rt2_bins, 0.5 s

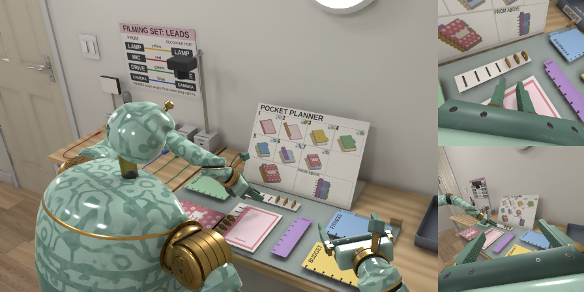R 412 -394 1084, 67 74 -7, 74 -66 12, 110. L 591 35 874, 62 -32 -72, -45 -89 1, 22. Base. Camera -329 -786 1739, 60 64 -48, 71 -71 -7

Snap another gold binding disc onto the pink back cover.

0 128 128 128 128 128 128 0 159 118 126 131 132 199 203 128 128 128
